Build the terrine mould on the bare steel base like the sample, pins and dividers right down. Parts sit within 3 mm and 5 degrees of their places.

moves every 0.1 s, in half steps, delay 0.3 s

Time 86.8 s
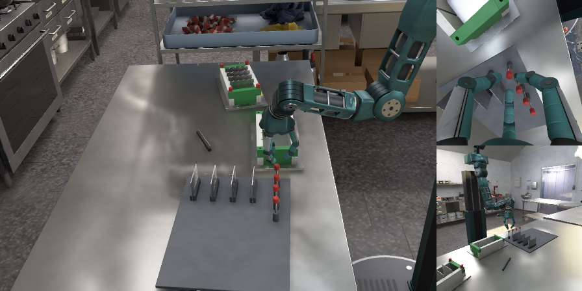C533 R530705545501600500542500409031t500476652i521512653m479512652e601661541

hold
hold
hold
R500516500
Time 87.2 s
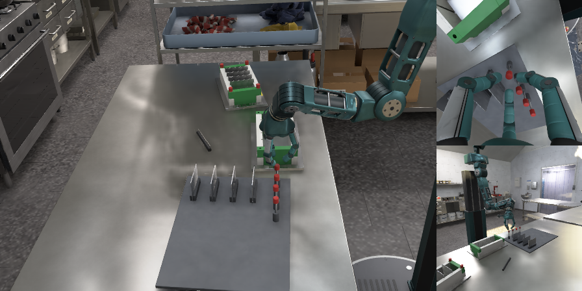C533 R530706545500600500542500409031t500476652i521512653m479512652e602661540

R500532500
R500534500
R500526500
R500516500
hold
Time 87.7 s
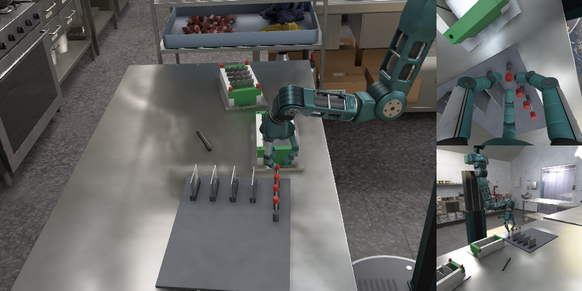C533 R530710545500600500542500409031t500476652i521512653m479512652e602661541

hold
Rt500502500i497498500m502499500
Rt500505500i495497500m504498500
Rm504497500
